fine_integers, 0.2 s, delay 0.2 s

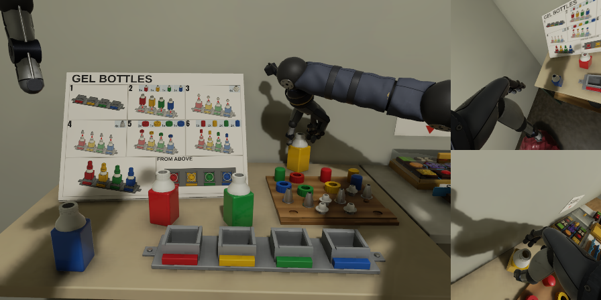R 641 -500 91, 24 -8 -97, -31 -95 0, 62, tips 15 9 124, 24 85 126, 6 85 125, -10 40 66, -21 39 59. L 523 227 323, 0 0 -100, -100 0 0, 96, tips 15 12 123, 21 -106 124, 4 -106 125, -13 -107 122, -28 -104 102. Base. Camera 201 323 351, 62 -72 -31, -75 -66 2
64135,-50047,9052,30369,-4785,3967,6157,1511,876,12427,2363,8535,12570,604,8530,12512,-968,3990,6608,-2129,3940,5943,52304,22674,32289,22212,-22212,-2,9600,1511,1202,12308,2106,-10567,12423,400,-10620,12530,-1251,-10690,12154,-2811,-10438,10221,0,0,0

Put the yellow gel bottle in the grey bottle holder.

64191,-50056,6152,30378,-4762,3975,6196,1524,850,12426,2360,8554,12570,600,8548,12515,-972,3995,6638,-2115,3941,5871,52299,22664,32302,22213,-22214,0,9600,1511,1202,12308,2106,-10567,12423,400,-10620,12530,-1251,-10690,12154,-2811,-10438,10221,-3,0,5
